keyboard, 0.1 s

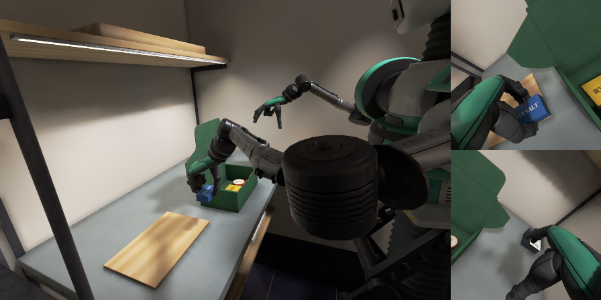R 180 187 960, -22 97 9, -88 -24 40, 96, tips 15 -12 123, 23 106 124, 6 106 125, -10 40 66, -21 39 60. L -83 314 589, 0 100 0, 92 0 -38, 37, tips 15 -20 124, 23 -71 125, 6 -71 125, -10 -41 56, -22 -42 51. Base. Camera 441, -2 30 95, 100 8 0

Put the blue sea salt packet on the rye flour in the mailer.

L> d10 w23 x15
